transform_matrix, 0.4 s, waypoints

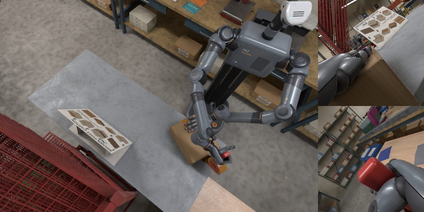R 680 102 280, -44 88 -15, 89 41 -22, 25, tips 16 -8 123, 24 34 75, 6 34 75, -12 31 74. L 506 -136 51, 33 -28 -90, -69 58 -43, 28, tips 59 -103 74, 33 -142 97, 6 -152 102, -22 -144 98. Base. Camera 1035 -257 1299, -40 -12 -91, -42 90 7
right matrix: 0.130 0.886 -0.444 0.680 0.230 0.409 0.883 0.102 0.964 -0.217 -0.151 0.280; gripper: 0.025; thumb: 0.016 -0.008 0.123; index: 0.024 0.034 0.075; middle: 0.006 0.034 0.075; ring: -0.012 0.031 0.074
left matrix: -0.648 -0.686 0.332 0.506 -0.762 0.585 -0.279 -0.136 -0.003 -0.434 -0.901 0.051; gripper: 0.028; thumb: 0.059 -0.103 0.074; index: 0.033 -0.142 0.097; middle: 0.006 -0.152 0.102; ring: -0.022 -0.144 0.098
base: 0.000 0.000 0.000

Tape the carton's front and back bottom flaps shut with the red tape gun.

right matrix: 0.158 0.870 -0.467 0.680 0.285 0.412 0.865 0.098 0.945 -0.270 -0.183 0.279; gripper: 0.024; thumb: 0.017 -0.007 0.123; index: 0.024 0.035 0.073; middle: 0.006 0.034 0.072; ring: -0.012 0.031 0.067
left matrix: -0.652 -0.697 0.298 0.504 -0.758 0.600 -0.257 -0.136 0.000 -0.394 -0.919 0.042; gripper: 0.013; thumb: 0.058 -0.103 0.074; index: 0.032 -0.138 0.101; middle: 0.006 -0.145 0.110; ring: -0.022 -0.144 0.096
